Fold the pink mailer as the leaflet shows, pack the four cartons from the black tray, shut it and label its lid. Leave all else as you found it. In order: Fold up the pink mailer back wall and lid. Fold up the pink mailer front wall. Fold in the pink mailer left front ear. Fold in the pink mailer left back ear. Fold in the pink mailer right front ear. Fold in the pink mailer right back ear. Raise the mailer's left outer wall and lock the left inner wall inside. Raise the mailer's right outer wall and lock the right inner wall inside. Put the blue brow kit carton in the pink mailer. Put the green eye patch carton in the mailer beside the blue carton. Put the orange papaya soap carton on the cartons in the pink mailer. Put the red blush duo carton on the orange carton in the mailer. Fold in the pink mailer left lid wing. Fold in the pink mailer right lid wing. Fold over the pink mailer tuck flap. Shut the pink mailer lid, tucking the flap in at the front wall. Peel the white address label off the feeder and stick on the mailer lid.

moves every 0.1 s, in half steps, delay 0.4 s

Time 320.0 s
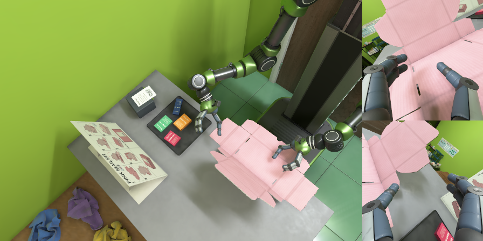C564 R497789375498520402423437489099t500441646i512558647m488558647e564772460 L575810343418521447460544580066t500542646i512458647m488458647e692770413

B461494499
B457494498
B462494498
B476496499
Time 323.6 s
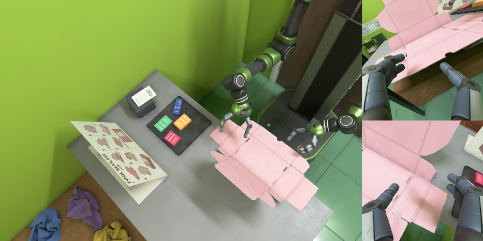C564 R526799375467570437406479525099t500441646i512558647m488558647e588774474 L598821366417521448461544581072t500545646i512456647m488455647e707767436

R534516469524534473500 L489502489
R533520467524532473500 L489500489
R531530469525532475500 L489500489
R525546472521526479500 L487498487
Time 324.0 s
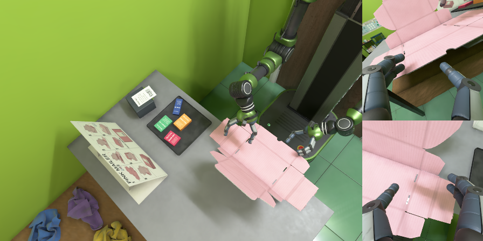C564 R531802370468583453409488540099t500441646i512558647m488558647e586773468 L596824365417521448461544581072t500545646i512456647m488455647e705768434

R518562476516520484500 L487498487
R510572484508512489500 L487498487
R504568490 L489498489
R501556496 L487498487
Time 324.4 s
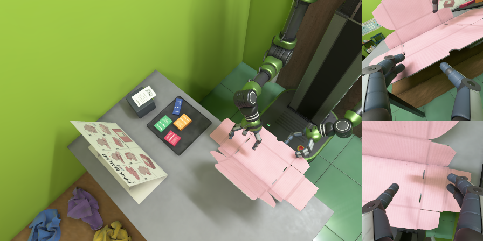C564 R537806366474592471417494555099t500441646i512558647m488558647e583771461 L594824363417521448461544581072t500545646i512456647m488455647e703769433

R501544499 L487498487
R503536500 L487498487
R503530500 L489494489
R503530503501500501500t500499500 L492480492503500497500
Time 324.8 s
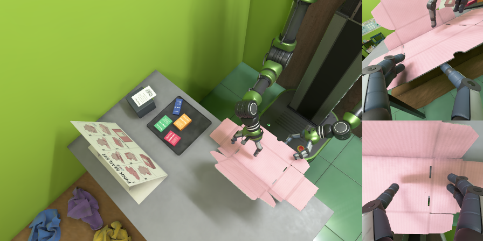C564 R538817363479595478421496561099t500441646i512558647m488558647e583770458 L592824360417521448461544581072t500545646i512456647m488455647e701770431

L493462493507498493500
Rt500498500 L490448490513498490500
Rm500498501 L487444487516496487500
Rt500497500 L480444480518496487500
